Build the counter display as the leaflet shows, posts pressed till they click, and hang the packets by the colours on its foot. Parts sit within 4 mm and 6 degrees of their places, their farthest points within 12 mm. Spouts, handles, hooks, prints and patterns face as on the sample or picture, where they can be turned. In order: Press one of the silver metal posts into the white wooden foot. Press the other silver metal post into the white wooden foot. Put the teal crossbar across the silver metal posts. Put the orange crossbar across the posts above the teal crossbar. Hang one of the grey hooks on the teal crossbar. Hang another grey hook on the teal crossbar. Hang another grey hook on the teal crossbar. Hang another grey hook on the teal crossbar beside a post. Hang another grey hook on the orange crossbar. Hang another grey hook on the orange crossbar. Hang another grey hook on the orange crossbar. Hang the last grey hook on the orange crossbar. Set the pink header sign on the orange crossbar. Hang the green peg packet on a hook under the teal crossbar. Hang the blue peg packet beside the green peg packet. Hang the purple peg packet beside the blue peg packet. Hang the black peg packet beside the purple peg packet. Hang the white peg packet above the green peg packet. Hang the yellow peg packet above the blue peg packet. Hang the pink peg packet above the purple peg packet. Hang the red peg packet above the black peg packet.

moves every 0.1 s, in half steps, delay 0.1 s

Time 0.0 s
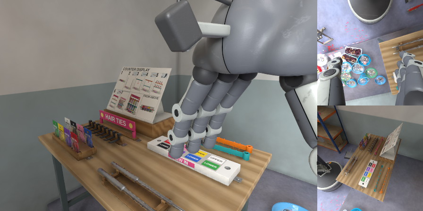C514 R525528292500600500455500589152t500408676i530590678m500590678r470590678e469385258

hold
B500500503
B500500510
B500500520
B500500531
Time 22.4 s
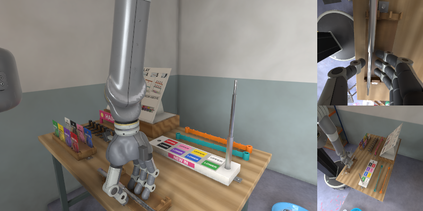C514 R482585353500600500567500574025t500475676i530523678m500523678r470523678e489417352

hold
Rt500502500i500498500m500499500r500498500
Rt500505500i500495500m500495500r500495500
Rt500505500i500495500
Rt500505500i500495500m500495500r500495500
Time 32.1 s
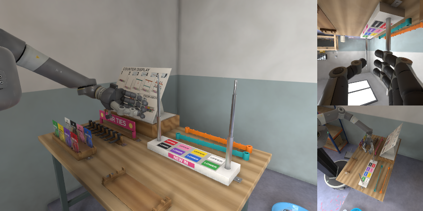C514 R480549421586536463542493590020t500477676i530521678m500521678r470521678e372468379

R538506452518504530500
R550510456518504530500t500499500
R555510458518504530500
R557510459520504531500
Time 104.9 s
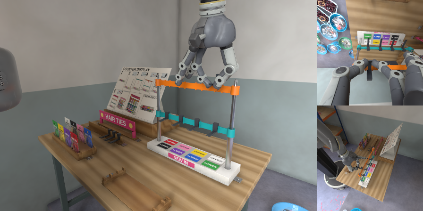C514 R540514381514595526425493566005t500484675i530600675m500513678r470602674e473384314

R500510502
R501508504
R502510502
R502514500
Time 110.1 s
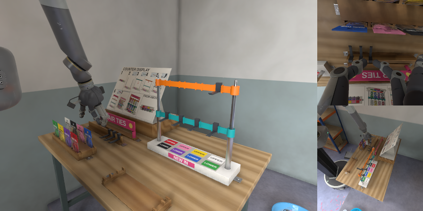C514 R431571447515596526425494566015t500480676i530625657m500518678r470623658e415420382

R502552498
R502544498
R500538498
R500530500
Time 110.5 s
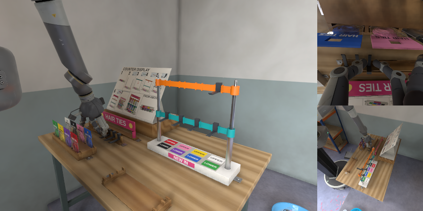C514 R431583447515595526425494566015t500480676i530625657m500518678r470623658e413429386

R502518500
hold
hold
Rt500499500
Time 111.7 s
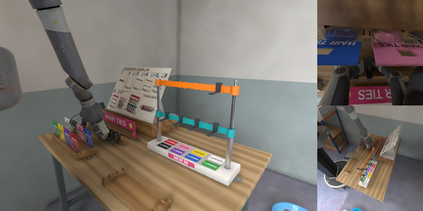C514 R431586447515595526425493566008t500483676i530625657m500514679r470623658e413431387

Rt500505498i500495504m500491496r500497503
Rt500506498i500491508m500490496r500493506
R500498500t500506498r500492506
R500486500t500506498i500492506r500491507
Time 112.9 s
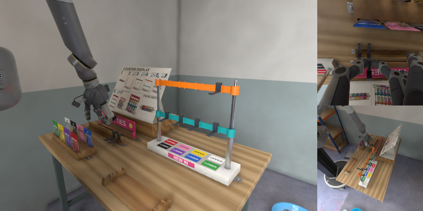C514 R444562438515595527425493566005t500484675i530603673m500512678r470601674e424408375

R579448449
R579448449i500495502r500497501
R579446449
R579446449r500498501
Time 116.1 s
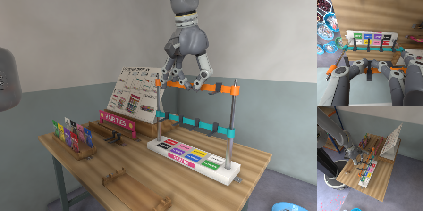C514 R528519393515595526426494566005t500484675i530594677m500512678r470595676e472384320

R498512500
R500508500
R500504498
hold
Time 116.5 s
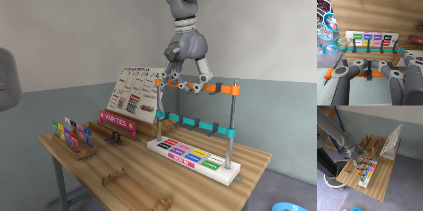C514 R527521393515595526426494566005t500484675i530594677m500512678r470595676e473385321

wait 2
Rt500505498m500494498
Rt500502499m500498499
Rt500499500m500501500
Rt500498500m500502500
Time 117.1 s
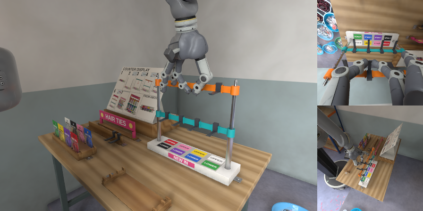C514 R527521393515595526426494566007t500483675i530594677m500514678r470595676e473385321

Rt500497500m500503500
Rt500497500
Rt500498500i500504498m500502500r500504498
Ri500516491m500502500r500516491
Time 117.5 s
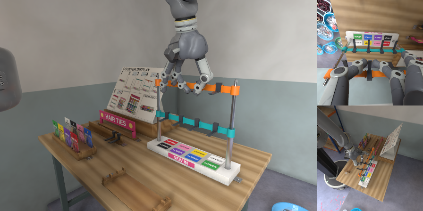C514 R527521393515595526426494567013t500480676i530595676m500516678r470596676e473385321

R500496500i500517491r500519489
R498484500i500516490r500518489
R492470497i500515489m500501500r500515489
R471464492i500512490r500510492
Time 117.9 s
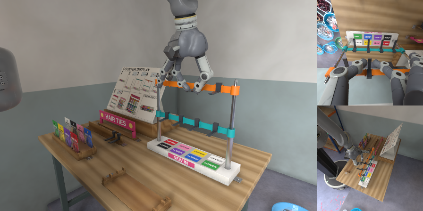C514 R527518393516595526426494567015t500480676i530615665m500518678r470618663e470383319

R445468491i500509493r500506495
R420486498i500505496r500504496
R405506506
R405528523
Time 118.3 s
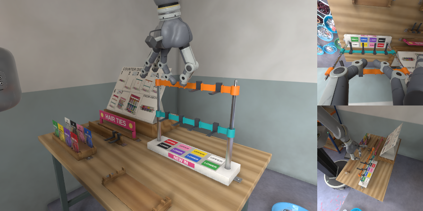C514 R511514392516595527426494567015t500480676i530624657m500518678r470624658e459378318

R411542537
R420548547
R429548550
R432550548
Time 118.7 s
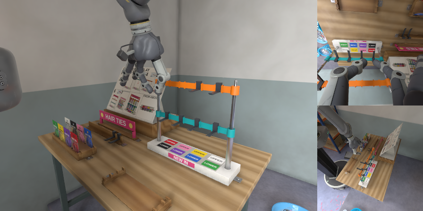C514 R493524402516595526426494567015t500480676i530624657m500518678r470625657e455380329

R432550548500498500500
R429550550
R427550550
R427550551
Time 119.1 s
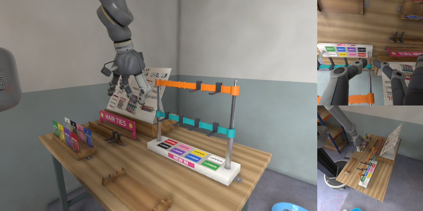C514 R477536413515595526425494566015t500480676i530624657m500518678r470625657e448386346

R427552553
R425554553
R425554553
R425552553
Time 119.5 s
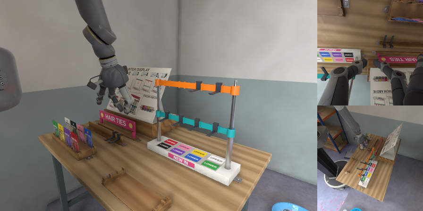C514 R461547425515595526425494566015t500480676i530624657m500518678r470625657e436395361

R425554553
R427556551
R429556550
R441562541
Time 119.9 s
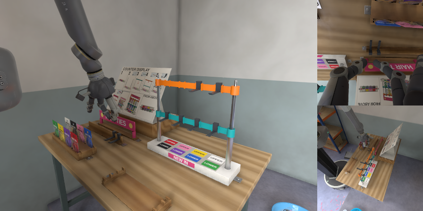C514 R445560436515595526425494566015t500480676i530624657m500518678r470625657e422407373

R460572529
R478574515
R491564505
R500554500
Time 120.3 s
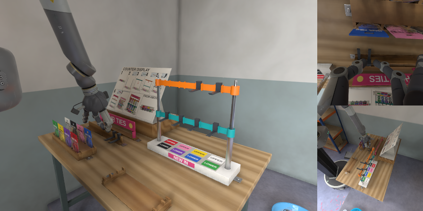C514 R439575440516595526425494566015t500480676i530624657m500518678r470625657e416420382

R502546500
R502540498
R500534500
R500524500
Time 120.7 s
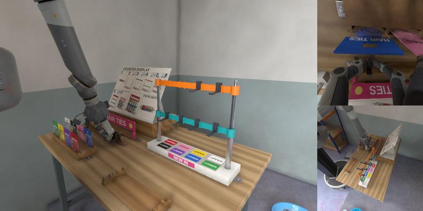C514 R439585440515595526425494566015t500480676i530624657m500518678r470625657e415428386

R500510498
hold
hold
hold
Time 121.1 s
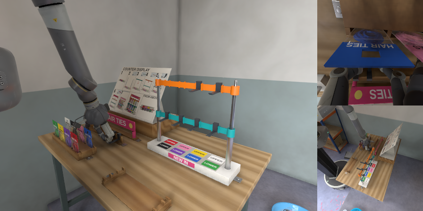C514 R439586440515595526425494566015t500480675i530624657m500518678r470625657e414429386

hold
Rt500504500m500495500
hold
Rm500495500
Rt500504500m500495500
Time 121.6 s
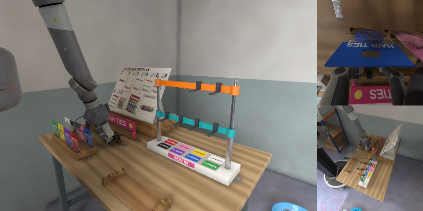C514 R439586440515595526425494566008t500483676i530624657m500514679r470625657e414429386

Rt500501500m500498499
Rt500503499i500497503m500494497r500497503
Rt500506497i500493506m500490495r500493506
Ri500493506r500493506
R500492500i500492506r500492506
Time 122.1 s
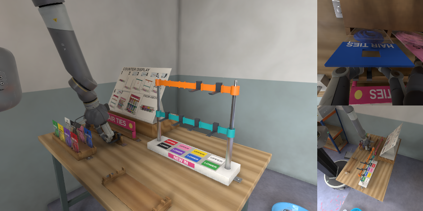C514 R439586440515595526425494566005t500484675i530619662m500513677r470619661e414429386

R500476500i500492506m500490497r500492506
R500458500i500492506r500492506
R500444500i500492505r500492505
R513434494500500502500i500492505r500492505
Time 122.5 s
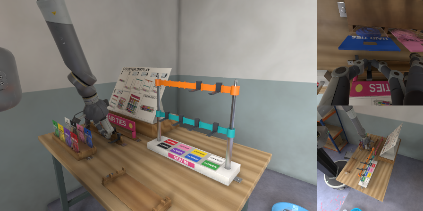C514 R439577440515595526425494566005t500484675i530610669m500513678r470610668e415422383

R535426480t500506498i500494504r500492505
R556422467i500493504r500492505
R567428460i500495503r500492504
R574432457
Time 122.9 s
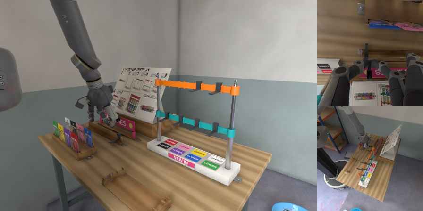C514 R449561434515595527425493566005t500484675i530602674m500513678r470600674e426407374

R576434457
R576434457i500499500r500497501
R574434457
R574434457
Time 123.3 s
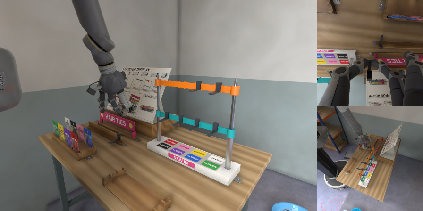C514 R466546424515595527425493566005t500484675i530600674m500513678r470596676e441394360

R576432457i500497501
R576432457
R576434457i500496502
R574434457
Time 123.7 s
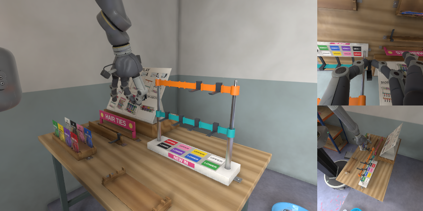C514 R482531415515595527425493566005t500484675i530597675m500513678r470595676e453385342

R574434457
R576436459
R577438461
R576450469
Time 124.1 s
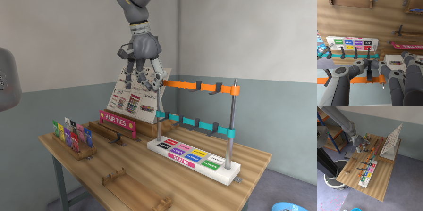C514 R499517406515595527425493566005t500484675i530595676m500513678r470595676e458380326

R576472485
R567492498
R550506506
R528508505
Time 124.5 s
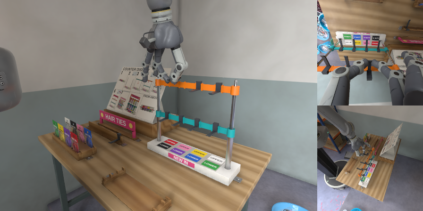C514 R513514404514595526425493566005t500484675i530595676m500513678r470595676e465382323

hold
hold
hold
hold
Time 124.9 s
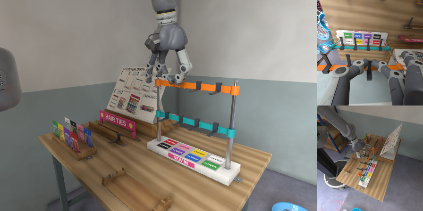C514 R514514404514595526425493566005t500484675i530595676m500513678r470595676e466382323

R500506500502500500500
R500512500504498502500
R502512502
R503508504
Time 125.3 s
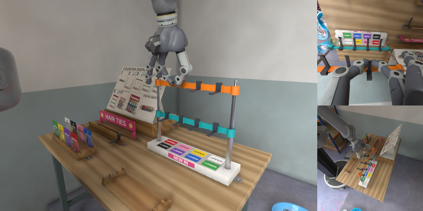C514 R514516404513595528425491565005t500484675i530595676m500513678r470595676e467383323

R501510504
R500512500
R500514498
R498514498
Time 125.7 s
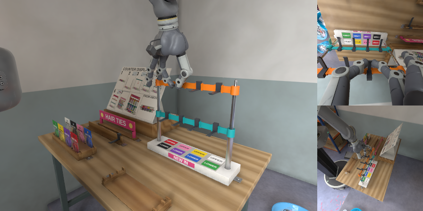C514 R515519405513595528425491565005t500484675i530595676m500513678r470595676e469384324

R498512500
R500510500
hold
hold
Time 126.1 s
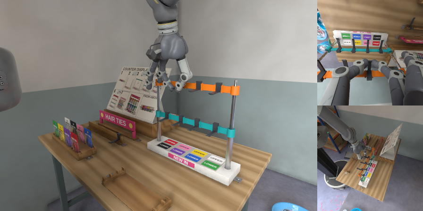C514 R515521405513595528425491565005t500484675i530595676m500513678r470595676e470385325

R498500500
hold
hold
hold
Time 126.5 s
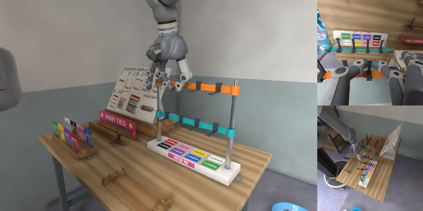C514 R514521405513595528425491565005t500484675i530595676m500513678r470595676e470385325

Rt500503499m500495498
Rt500499500m500499500
Rt500498500m500502500
Rt500497500m500503500
Rt500497500m500503500
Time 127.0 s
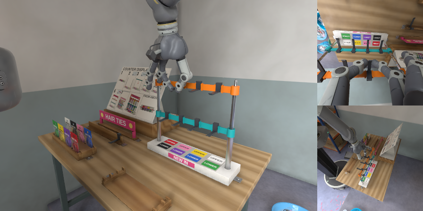C514 R514521405513595528425491565009t500482676i530595676m500514678r470595676e470385325

hold
Rt500499500i500513493m500503500r500513493
Ri500517491r500517491
R498490498i500518489r500517490
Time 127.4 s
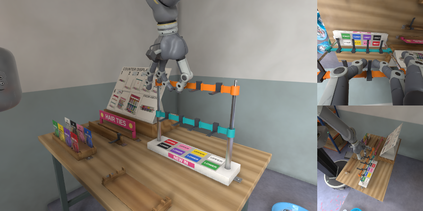C514 R514521405513595528425491565014t500480676i530601673m500517678r470601673e470385325

R498474498i500514490r500515489
R482464496i500510492r500513490
R457464493i500510492
R430478495r500506496
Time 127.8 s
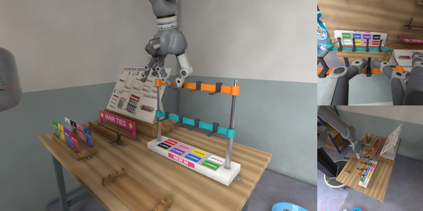C514 R512515404513595528425491565015t500480676i530619662m500518678r470620660e464381322

R409500501r500503498
R404528512i500501499
R412548525
R421560537498500500500
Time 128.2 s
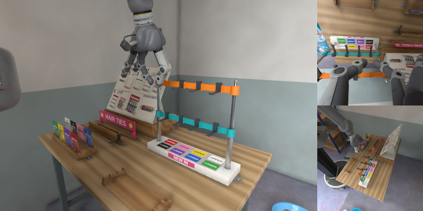C514 R492517405513595528425491565015t500480676i530624658m500518678r470625657e455379327

R431564540i500502498
R435566540
R437564539
R437564539
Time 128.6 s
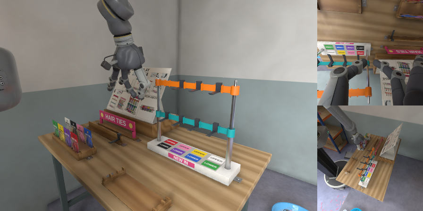C514 R477532414514595527425492565015t500480676i530623659m500518678r470625657e450385344

R434566542500500498500
R432568544
R430570544
R432570544500500500500
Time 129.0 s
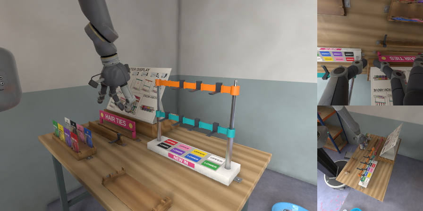C514 R462547423514595527425493566015t500480676i530623659m500518678r470625657e437395362

R434570542
R439574537500500498500
R454578527
R472580517
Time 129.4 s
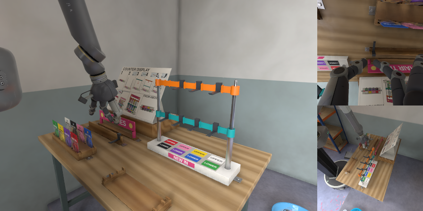C514 R449563432515595526425494566015t500480676i530623659m500518678r470625657e424409376

R489570507
R498560502
R500550500
R500544498
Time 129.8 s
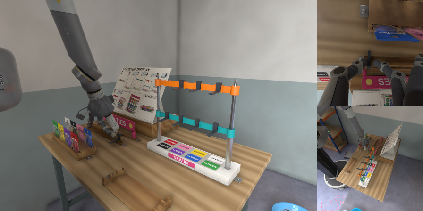C514 R446578434515595526425494566015t500480676i530623659m500518678r470625657e420421383

R500536500
R500530498
R500516500
hold
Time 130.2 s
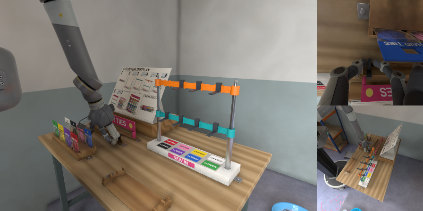C514 R446586433515595526425494566015t500480676i530623659m500518678r470625657e419427386

hold
R500500498i500502498m500499500
Rt500504500m500494500
hold
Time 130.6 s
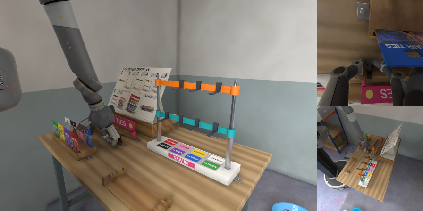C514 R446586434515595526425494566015t500480676i530623659m500518678r470625657e419427386

Rt500504500m500494499
Rt500504500m500494499
Rt500501499i500502498m500496498
Rt500504498i500499500m500492496r500497503
Rt500506497i500495504m500489495r500492507
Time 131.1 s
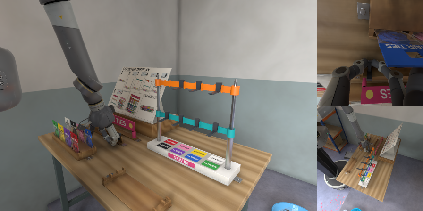C514 R446586434515595526425494566007t500483676i530622660m500513678r470625657e419427386

Ri500492506m500490496r500491508
R500490500i500494505r500491507
R500476500i500496503r500491506
R500460500i500498501r500493505
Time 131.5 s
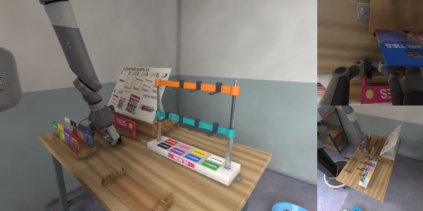C514 R446584434515595526425494566005t500483675i530610669m500512678r470614666e419425385

R500448500r500492505
R511436495r500492505
R526422489i500496502
R540416483i500495503r500495503
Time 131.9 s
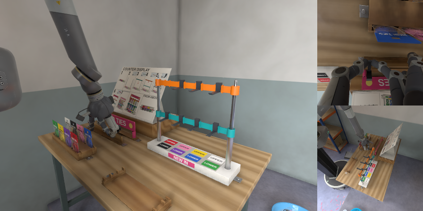C514 R447572433515595527425494566005t500483675i530608670m500512678r470605672e423413378

R553418478i500494503r500496502
R559422475i500495503
R562422473
R562422473i500496502m500491497r500498501
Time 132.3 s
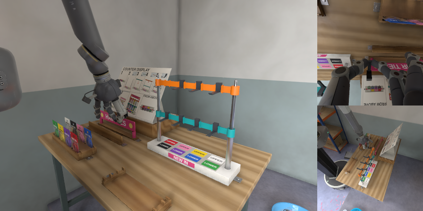C514 R457556429515595527425493566005t500483675i530602673m500512678r470600674e433401369

R562422473
R561422475
R561422475500500502500
R561420475i500498500r500499500
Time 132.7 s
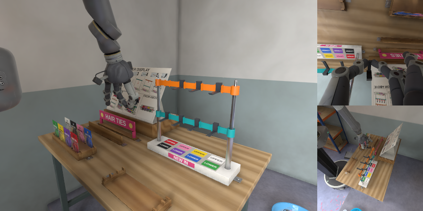C514 R472536422515595527425493566005t500484675i530598675m500512678r470599675e449387348

R562420473
R561424475i500498501r500498500
R563430480i500499501r500497501
R566446488
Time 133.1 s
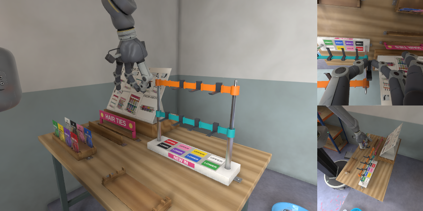C514 R486519417515595527425493566005t500484675i530596676m500512678r470596675e454381332

R569472496
R560492505
R541504509
R521506507
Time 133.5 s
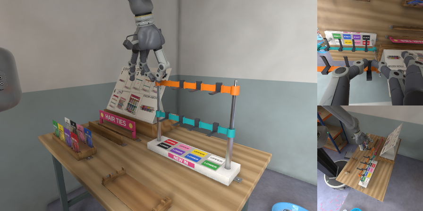C514 R500514416514595527425493566005t500484675i530595677m500512678r470595676e460382330

hold
hold
R500502500
R500508500
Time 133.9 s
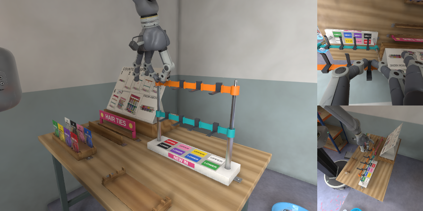C514 R501514417514595527425493566005t500484675i530595677m500512678r470595676e461383331

R498514498502500500500
R500512500
R502508502
R502510502
